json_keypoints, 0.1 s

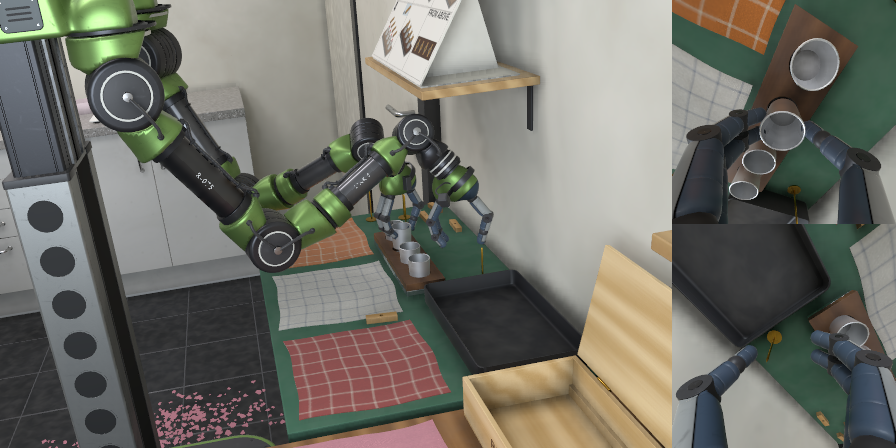R 669 -154 124, 9 0 -100, -86 50 -7, 59, tips 0 -38 145, 12 37 147, -12 37 147. L 592 50 80, 0 0 -100, 93 38 0, 38, tips 0 28 145, 12 -27 146, -12 -28 147. Base. Camera 260 -1405 695, 12 92 -37, 98 -16 -10
{"right": {"points": [658.8, -153.9, 243.3, 703.0, -173.2, 126.6, 635.0, -133.9, 120.9], "thumb": [0.0, -38.5, 145.3], "index": [11.5, 37.5, 146.8], "middle": [-11.5, 37.3, 146.6]}, "left": {"points": [591.8, 49.8, 200.2, 619.0, 60.8, 80.3, 565.4, 38.8, 80.1], "thumb": [0.0, 27.7, 145.2], "index": [11.5, -27.3, 146.3], "middle": [-11.5, -27.5, 146.6]}, "base": [0.0, 0.0, 0.000]}

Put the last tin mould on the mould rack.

{"right": {"points": [658.7, -153.9, 243.4, 703.3, -173.4, 126.7, 634.7, -133.8, 120.9], "thumb": [0.0, -39.1, 145.3], "index": [11.5, 37.8, 146.9], "middle": [-11.5, 37.6, 146.6]}, "left": {"points": [591.3, 49.6, 195.9, 611.8, 57.9, 75.9, 571.7, 41.4, 75.8], "thumb": [0.0, 18.9, 143.4], "index": [11.5, -20.6, 144.7], "middle": [-11.5, -19.6, 144.7]}, "base": [-0.1, -0.1, 0.000]}
